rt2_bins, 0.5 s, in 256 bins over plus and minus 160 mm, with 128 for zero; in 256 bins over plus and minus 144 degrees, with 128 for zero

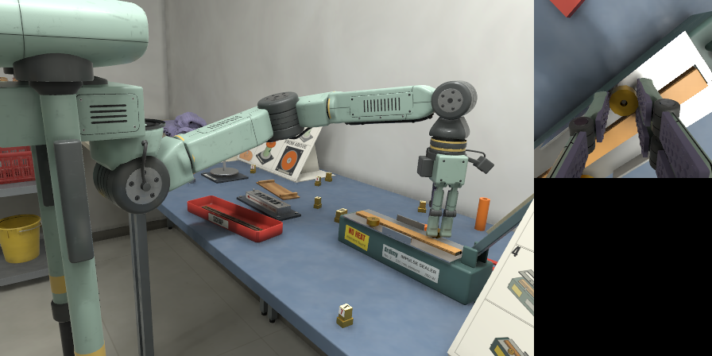R 730 -316 950, 0 0 -100, -65 -76 0, 24. Base. Camera 17 -745 1246, 55 79 -27, 82 -56 2

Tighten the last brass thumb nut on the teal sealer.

0 129 128 128 128 128 73 220 128 128 128
